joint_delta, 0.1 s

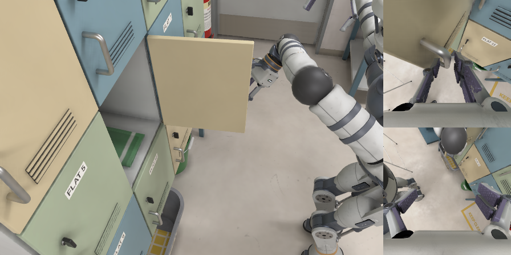R joints 146 75 126 121 133 104 5, 248 -238 1114, 41 41 -81, 85 -49 18, 120. L joints 143 -13 69 81 92 91 121, 464 -37 917, 54 37 -76, 56 -83 0, 32. Torso joints 392. Camera 364 730 1687, 22 -61 -76, -96 -27 -6

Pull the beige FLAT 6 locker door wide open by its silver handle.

L521499529508522515497500
